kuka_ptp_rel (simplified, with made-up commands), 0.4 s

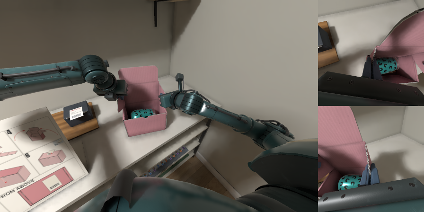R joints 41 47 -48 130 14 -70 55, 522 -157 1010, 89 17 -42, 19 -98 -1, 3. L joints 101 28 -96 102 71 -71 64, 541 45 1023, 52 -14 -84, -25 -97 1, 3. Torso joints 383. Base. Head -15 41. Camera 110 -22 1319, 72 -20 -66, -27 -96 0

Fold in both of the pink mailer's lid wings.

R: PTP_REL {A1 2.41, A2 -13.06, A3 -4.76, A4 -2.90, A5 -14.57, A6 -20.74, A7 6.53}
R: GRIP(3.3)
L: PTP_REL {A1 1.56, A2 -7.07, A3 -1.73, A4 -3.37, A5 -1.53, A6 -8.10, A7 17.48}
L: GRIP(3.2)
